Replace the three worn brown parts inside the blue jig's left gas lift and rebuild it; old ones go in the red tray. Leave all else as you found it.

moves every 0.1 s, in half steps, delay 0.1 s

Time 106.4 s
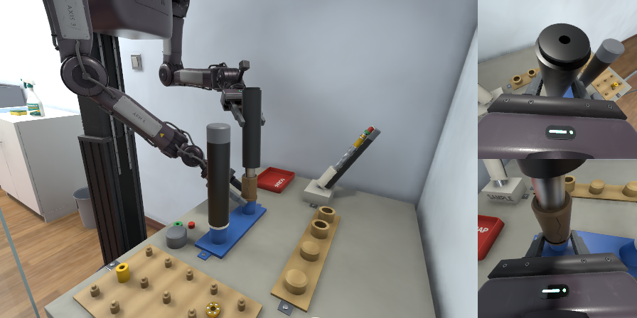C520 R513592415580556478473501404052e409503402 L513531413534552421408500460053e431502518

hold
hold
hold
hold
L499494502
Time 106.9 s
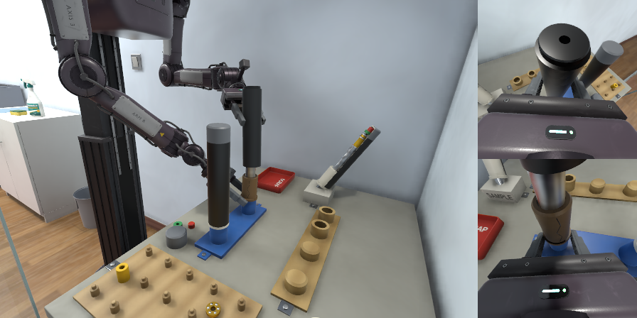C520 R513592415579557479474500404052e408503401 L514531413535551421409500460053e431502518

hold
R497498501500500500514 L499486502
L498474499502500501500
L500468493506500502500
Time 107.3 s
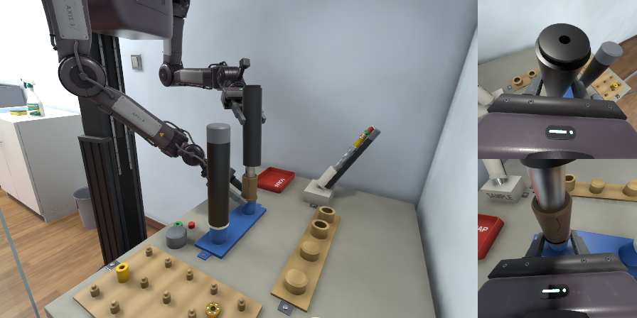C520 R513592415579557479474500403052e408503401 L514530413535551421409500460053e431502518

L501440491512500503500
L501410496511500505500
L501388498506500502500
L498392499
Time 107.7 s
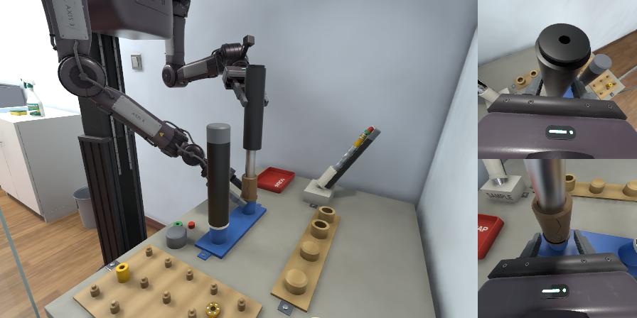C520 R513592415579557479474500404066e408503401 L515515411532559426409500460053e436503513

L497392501498500499500e513494422
R493494503 L510414507498498499500e521492430
R482488505e489500488 L530442513498492499500e543494461
R463476512 L557472523497486501500e547496488
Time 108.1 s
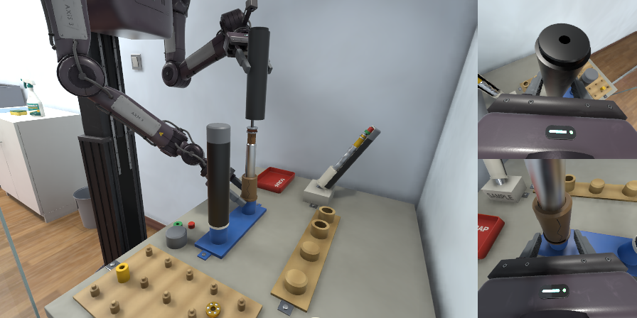C520 R512591415579557479474500404066e407503401 L517495412534560427409500458053e440502500

R446458517501500503500 L582496536498482499500e543498507
R440446515502496508500 L585522538498480499500
R450444507505492518500 L575550536500480500500
R467444499507488526500 L558574529500484500500
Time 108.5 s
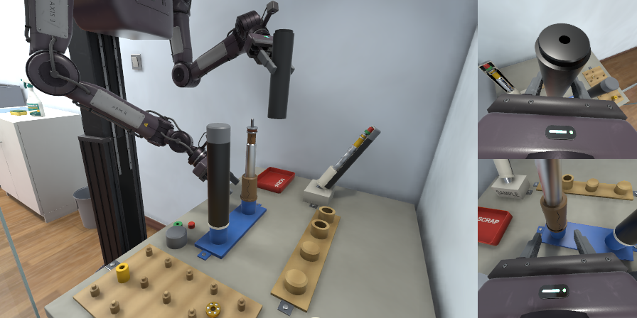C520 R500582417576562481476500403066e396502394 L534498419543559432416500446053e449502502

R483448493506486531500 L538590518498490499500
R489454491505486532500 L527598513500492500500
R492454490505486532500 L522600514500492500500
R493450488505486532500 L517600514500494500500
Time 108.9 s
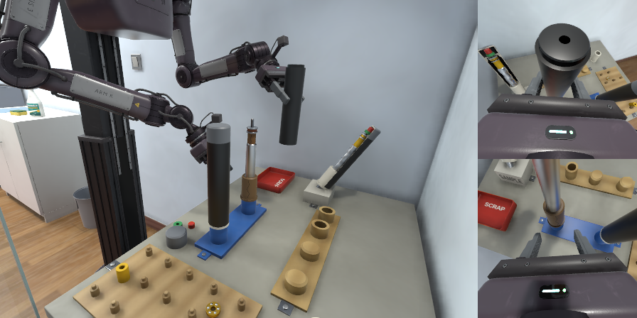C520 R497571416561579491486500401066e389498383 L544519422548560436420499440053e450502513

R492442487504488534500 L514600512500494500500
R492428487504494534478 L514596512
R495412489503502531500 L511596509501496498500
R497402493503510524500 L509592508
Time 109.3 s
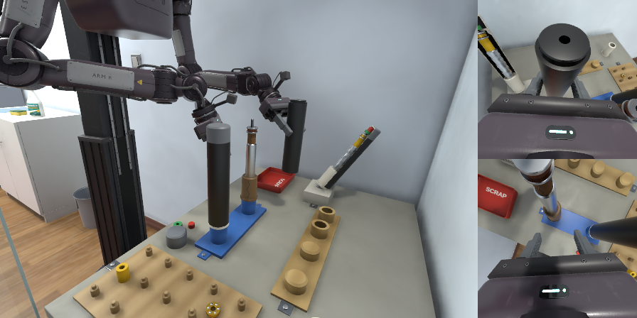C520 R496556413539592497493500400066e388498383 L548542424551560438423500436053e450502515

R504398498502520516500 L504590508498498499500
R513400502501526510500 L503586507498498499500
R525404502502528511500 L498584503500498500500
R542420506506530516500 L496570502
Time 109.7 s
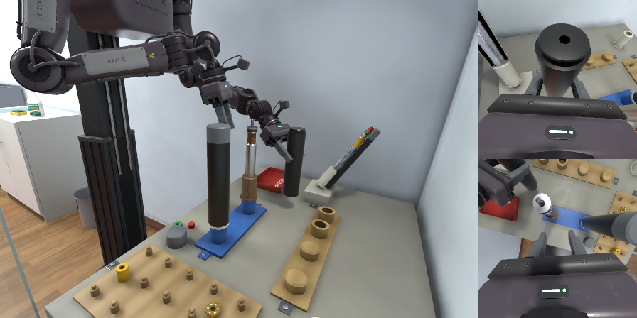C520 R498534412528596493478500403044e396501388 L551564426552559439424500435053e453502512

R561442510508528520500 L496552502
R564472512507522522500 L498534503
R550500512508514520500 L496520502
R529526507508508517500 L493518503502500501513
